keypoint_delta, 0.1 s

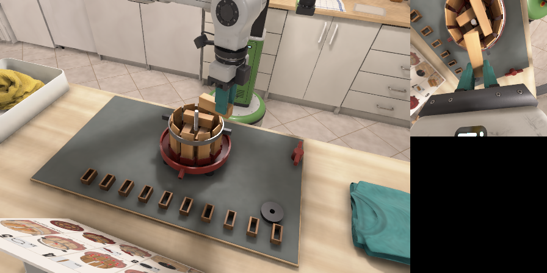R 66 376 509, 1 100 0, 56 0 83, 23. Base. Camera 614, 3 69 72, 100 -5 0

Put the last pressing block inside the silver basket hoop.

R456491518515501518481501485 B500500500
